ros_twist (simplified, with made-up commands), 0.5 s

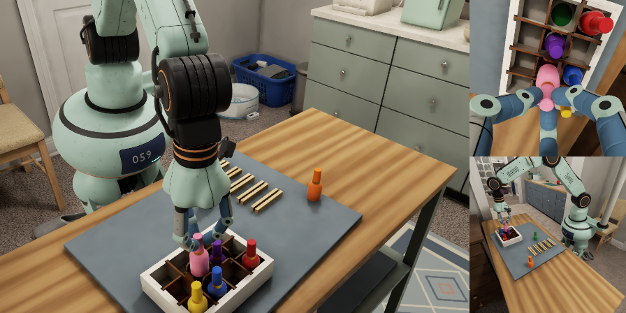R 534 -208 143, -1 -1 -100, 97 -24 -1, 11, tips 0 -14 146, 11 6 146, -11 7 146. Base. Camera 880 -487 586, -58 60 -55, 71 70 1

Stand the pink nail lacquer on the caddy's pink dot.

twist: {linear: {x: 0.000, y: -0.001, z: -0.079}, angular: {x: 0.00, y: 0.00, z: 0.00}}
gripper: {position: 0.000}
thumb: {thumb_x: 0.000, thumb_y: -0.002, thumb_z: 0.000}
index: {index_x: 0.003, index_y: 0.002, index_z: 0.001}
middle: {middle_x: -0.002, middle_y: 0.001, middle_z: 0.002}
cmd_vel: {linear: {x: 0.000, y: 0.000}, angular: {z: 0.000}}
